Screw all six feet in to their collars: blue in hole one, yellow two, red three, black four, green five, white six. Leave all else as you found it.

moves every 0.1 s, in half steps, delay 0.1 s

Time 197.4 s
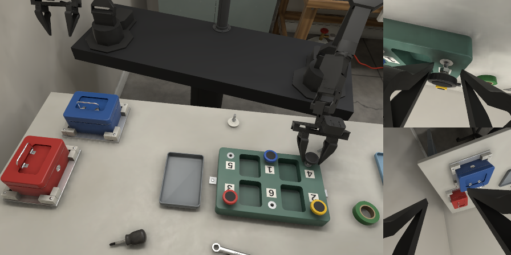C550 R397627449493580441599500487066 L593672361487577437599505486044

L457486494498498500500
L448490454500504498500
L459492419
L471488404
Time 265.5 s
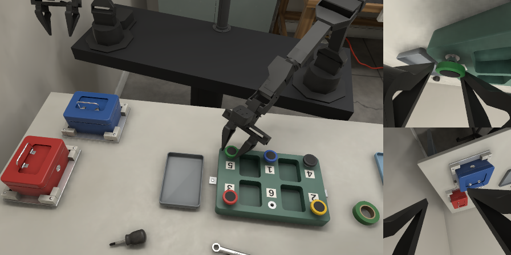C550 R397627449493580441599500487066 L531671365452572450575505434043

L458474459496508504500
L496468452497506506500
L534460471495502508500
L564458492493496509500
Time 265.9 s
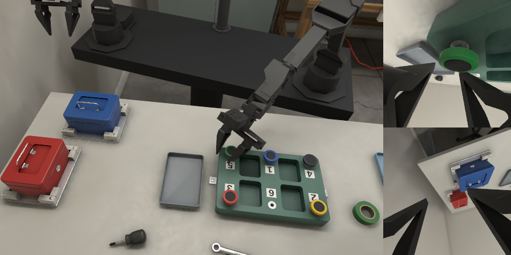C550 R397627449493580441599500487066 L527670360450572452572504431041

L567458528493496509500
L568460548
L541460551
L502462546492496505500
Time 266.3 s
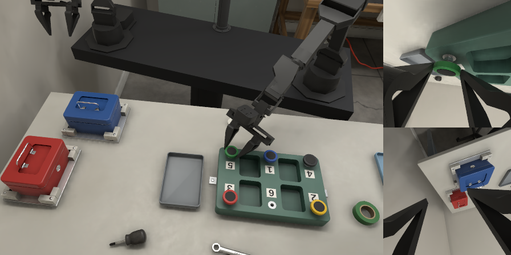C550 R397627449493580441599500487066 L534670366449571452572506431043

L462472521496498504500
L433480494496502502500
L419482467496504500500
L415480451
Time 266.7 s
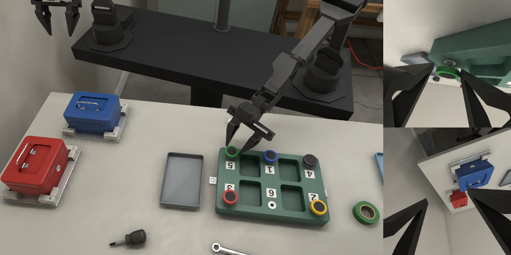C550 R397627449493580441599500487066 L534671368452572451576506435044

L449476448494508503500
L492470451
L534462473495504507500
L560458495493498509500
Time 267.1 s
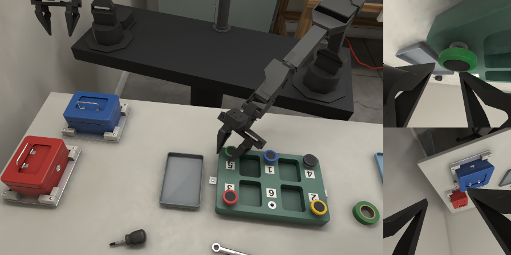C550 R397627449493580441599500487066 L527670360451572451573504431041

L561458529
L560462543493498507500
L535474537494498503500
L502486526496498500500
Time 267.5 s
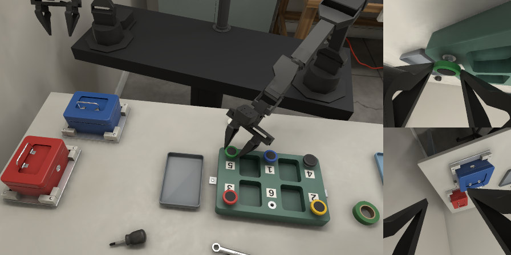C550 R397627449493580441599500487066 L534670366449571452572506431043

L472488504498498500500
L455484488
L445484469
L444482461
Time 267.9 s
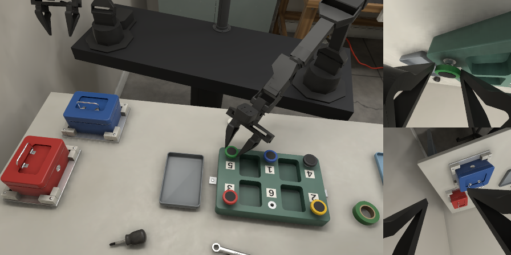C550 R397627449493580441599500487066 L534671367451572451574505433042

L462478457
L489472461494502505500
L518464480495500507500
L538458503493498509500
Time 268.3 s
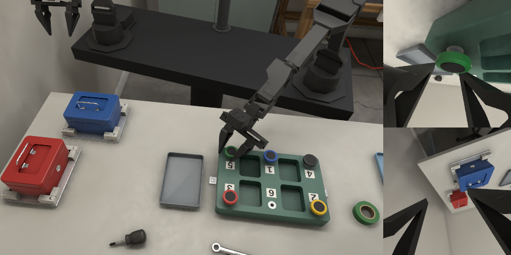C550 R397627449493580441599500487066 L529670361450572452573504432041

L545458528
L548458540
L531458537
L507462530
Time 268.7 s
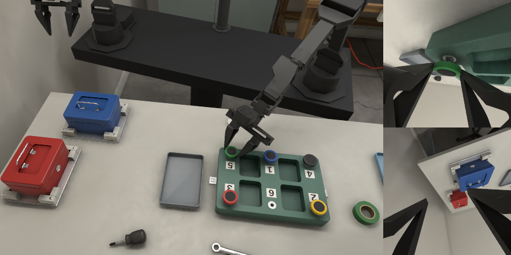C550 R397627449493580441599500487066 L534671366449571452573506432042

L479472508494500503500
L457480490496502502500
L456482484
L461486487498504502500
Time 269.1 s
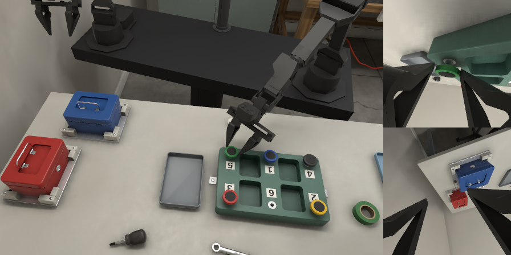C550 R397627449493580441599500487066 L534670367451572451574505433042

hold
hold
L486484495496502504503
L495484488495502507494
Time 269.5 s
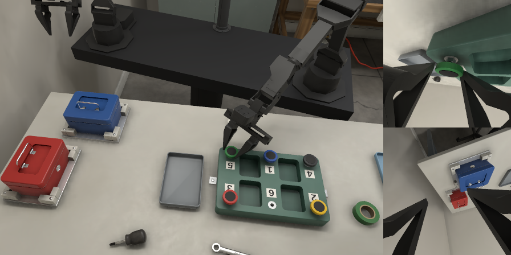C550 R397627449493580441599500487066 L532671365451572451574505433043

hold
L499484486
hold
L497484492496502504500
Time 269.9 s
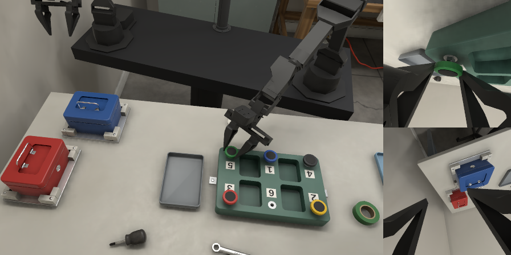C550 R397627449493580441599500487066 L532671365450572451573505432039

L495484494496512502496
L496484496498526502500
L494484499498538502500
L494482499498546504500
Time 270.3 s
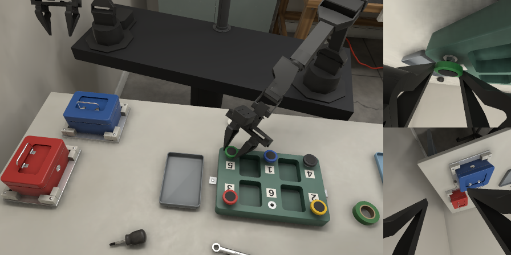C550 R397627449493580441599500487066 L532671365447572455567504426040

L494482497499548506500
L492482497499550506526
L492480495499538506500
hold
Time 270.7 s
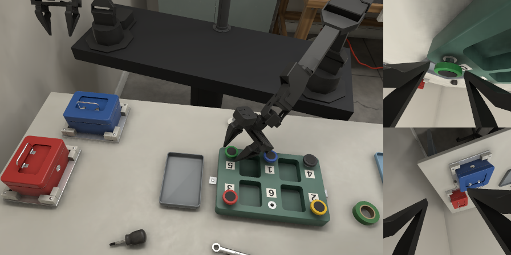C550 R397627449493580441599500487066 L531671366437572471545503411066

L493480493501510506500
hold
hold
L493452491495500507500
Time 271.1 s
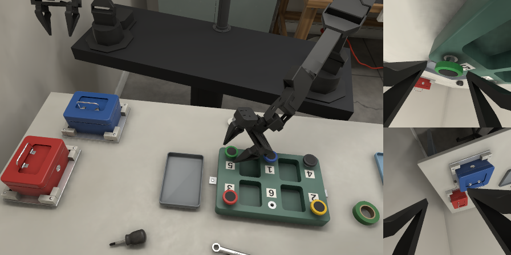C550 R397627449493580441599500487066 L531670366434571477538505408066

L491420493491502507500
L489394507492512501500
L486376525493524495500
L486390551500540476500
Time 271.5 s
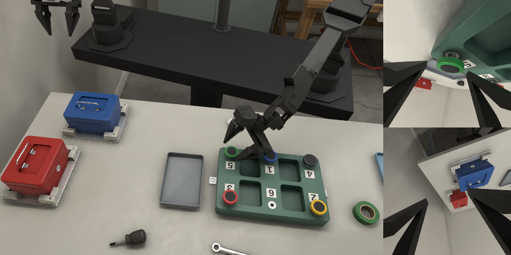C550 R397627449493580441599500487066 L531667367435573479536506407066

L490420573506552457494
L498444589509556441500
L504462596508554429500
L509486598507548419500
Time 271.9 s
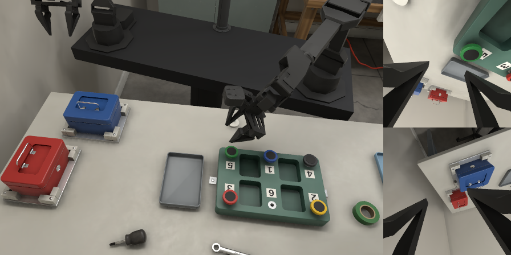C550 R397627449493580441599500487066 L530658378450587499513506401060

L511500597502540411500
L510508593496534408500
L510512587492526406500
L509516580486518407500
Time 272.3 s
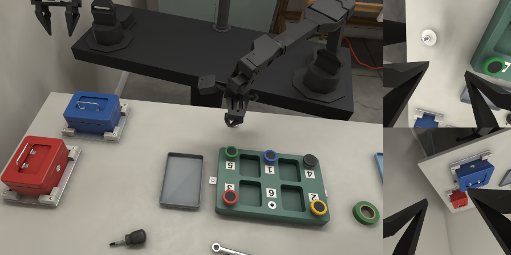C550 R397627449493580441599500487066 L533660393496600508494508400060

L508522572482512407500
L507528562476506414500
L506534550475500422500
L507534534477498440500
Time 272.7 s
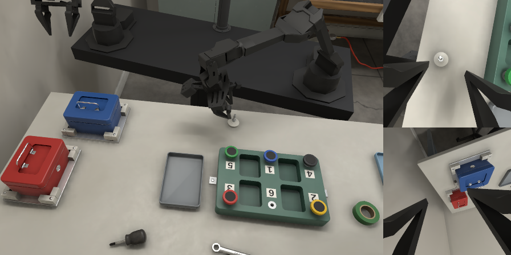C550 R397627449493580441599500487066 L535666404545590499491503400060

L508532519482496457500
L511524507488496475500
L512516499493498487500
L510506497
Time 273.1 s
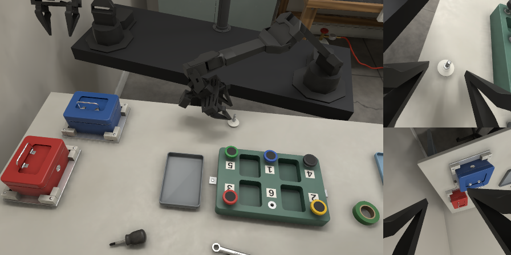C550 R397627449493580441599500487066 L537672408565576493493497400060

hold
hold
L502494498
hold
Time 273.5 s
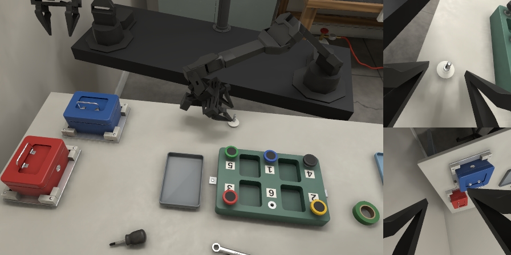C550 R397627449493580441599500487066 L538673407566574493492497400060

L504496498498498502500
L506500495
L509506493499498506500
L513510491499498508500
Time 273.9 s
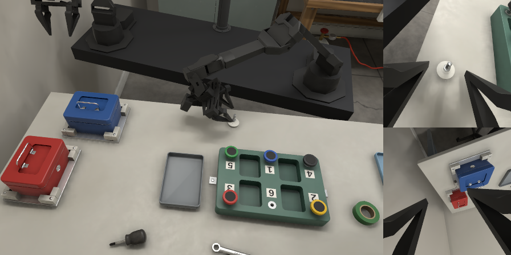C550 R397627449493580441599500487066 L538675407567574493493497400060

L513514491
L511508491497498510500
L507498493
L504486496495500510460
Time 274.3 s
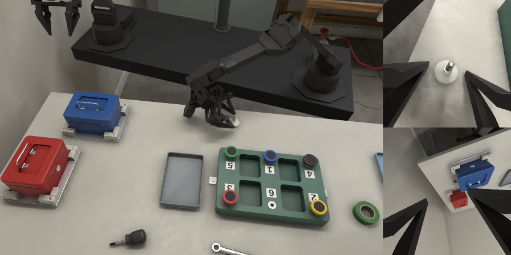C550 R397627449493580441599500487066 L541682407567574494493498400060

L500474496495500510460
L495466494495500510460
L493464495495498508490
L493464495495498508490
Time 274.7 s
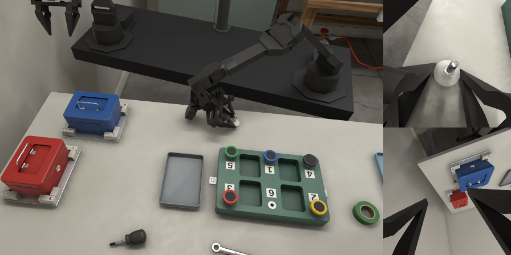C550 R397627449493580441599500487066 L542684407566574494493498400039

L493464495495498508490
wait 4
L498454496499500508500
L502442498505500512500
L504428496516504523500
L503416494529506536500
L509414489541508553500
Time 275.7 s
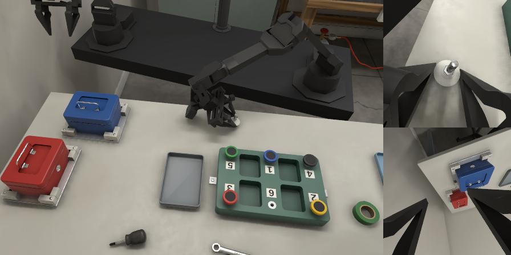C550 R397627449493580441599500487066 L542683407566575496493501400039

L515418487550508566500
L523424484555506577500
L528430479554504586500
L532434477548498590500
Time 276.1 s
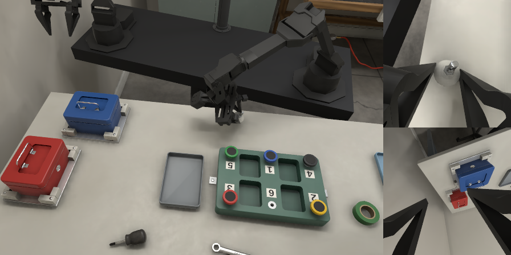C550 R397627449493580441599500487066 L545676406544588516484526405039

L536438475540494595500
L536442473531486598500
L538448471523478598500
L539454466513470597500
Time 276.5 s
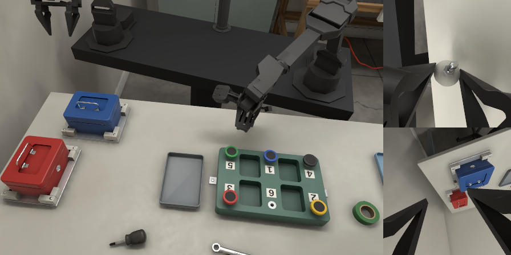C550 R397627449493580441599500487066 L549672404509591540471541414039

L543458462502462596500
L546464458490452591500
L546470454481444586500
L546480452474438573500
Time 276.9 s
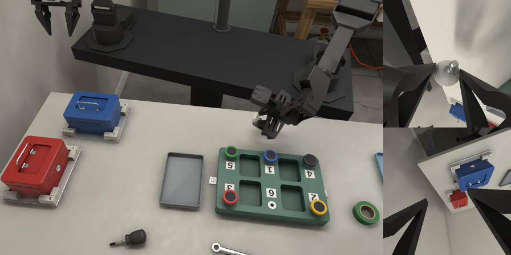C550 R397627449493580441599500487066 L557670399454576546464531412039

L544494452469436559500
L539516460473442540500
L533536469480452526500
L522538480487466513500
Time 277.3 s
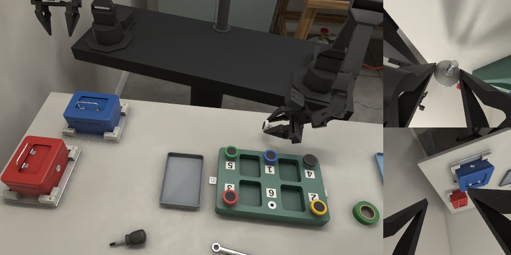C550 R397627449493580441599500487066 L562671393423560522482513402039

L513534487
L505530493498488502500
L502522498
hold
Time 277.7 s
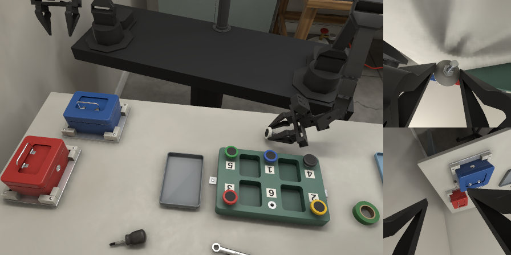C550 R397627449493580441599500487066 L566678390416555504498504400039

hold
hold
hold
L500500500500500502500
L498502500
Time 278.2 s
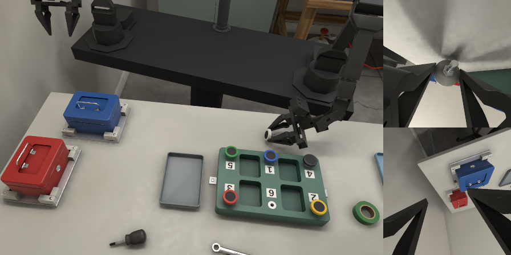C550 R397627449493580441599500487066 L566679390416554503499504400039

hold
L498500500500500502510
L498498500500500502509
L498494500
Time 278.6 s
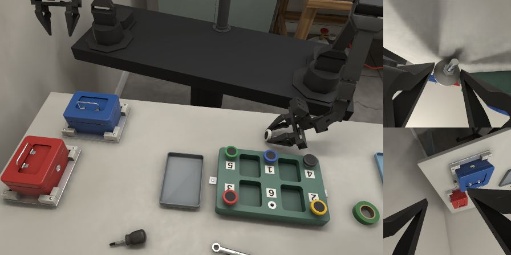C550 R397627449493580441599500487066 L566680390416554503499505400049

L496482496495502494500
L492472495492502483500
L491472493491504461500
L491468489487504443500
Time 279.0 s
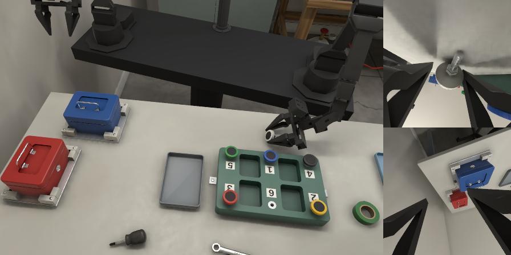C550 R397627449493580441599500487066 L566681391418557505499507400048

L491470487484504431500
L493474487483504423500
L495486488485506417500
L499496492488508411500
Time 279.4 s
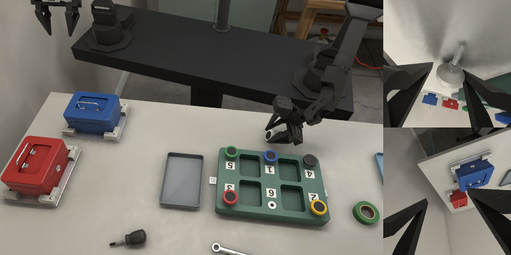C550 R397627449493580441599500487066 L566682392443582506501508400048

L503496492490508407500
L507502491489506403500
L509498489487506403500
L509492487488504405500
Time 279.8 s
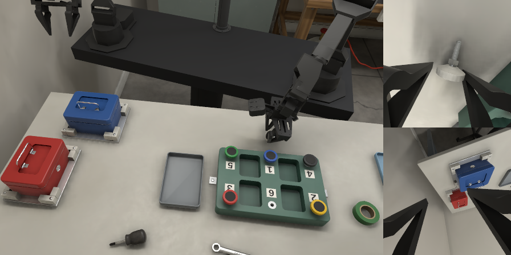C550 R397627449493580441599500487066 L567683392488599505503505400048

L507488487488504415500
L505488490491502424500
L501488492492502436500
L499488494493502446500
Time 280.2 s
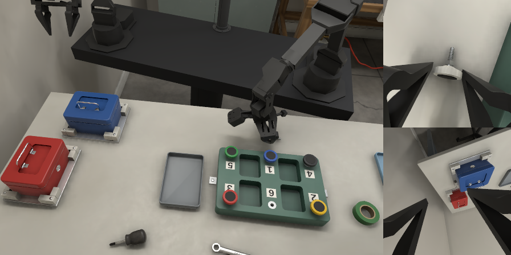C550 R397627449493580441599500487066 L569683391536593500502499400048

L498488496494502454500
L498488496495502460500
L498488496495500466500
L498488496496500472500
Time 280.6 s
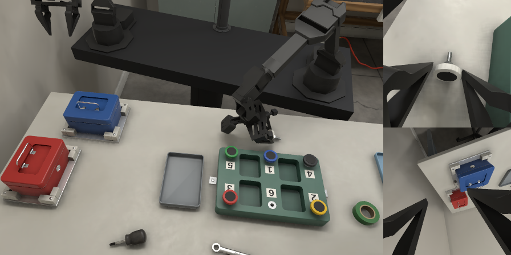C550 R397627449493580441599500487066 L570682391558582499501497400048

L497488494496500480500
L495488494497500486500
hold
hold
